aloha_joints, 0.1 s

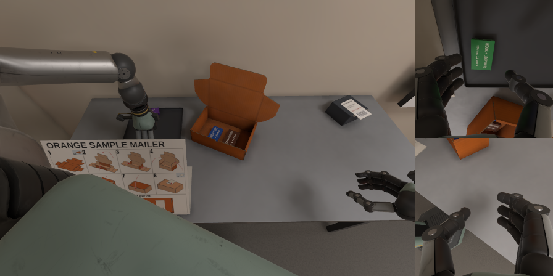R joints 69 91 -88 118 -34 20 148, 468 -301 179, 35 66 -67, 89 -47 0, 44, tips 0 -31 145, 23 30 147, 0 30 146, -23 30 146. L joints 106 73 -125 112 -69 -3 -32, 426 418 94, 2 -1 -100, 93 37 1, 69, tips 0 45 144, 23 -43 146, 0 -43 146, -23 -43 147. Torso joints 753. Base. Head 24 54. Camera 120 30 690, 53 24 -81, 41 -91 0
[1.849, 1.276, -2.188, 1.954, -1.196, -0.060, -0.553, 0.55, 0.000, 0.045, 0.144, 0.023, -0.043, 0.146, 0.000, -0.043, 0.146, -0.023, -0.043, 0.147, 1.210, 1.589, -1.537, 2.061, -0.588, 0.346, 2.579, 0.35, 0.000, -0.031, 0.145, 0.023, 0.030, 0.147, 0.000, 0.030, 0.146, -0.023, 0.030, 0.146, 0.753, 0.000, 0.000, 0.000, 0.420, 0.949]

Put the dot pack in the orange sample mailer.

[1.708, 1.254, -2.153, 1.900, -1.111, -0.104, -0.586, 0.52, 0.000, 0.042, 0.144, 0.023, -0.041, 0.146, 0.000, -0.041, 0.146, -0.023, -0.041, 0.147, 1.211, 1.588, -1.536, 2.060, -0.588, 0.346, 2.579, 0.35, 0.000, -0.032, 0.145, 0.023, 0.030, 0.147, 0.000, 0.031, 0.147, -0.023, 0.030, 0.146, 0.753, 0.000, 0.000, 0.000, 0.418, 0.950]
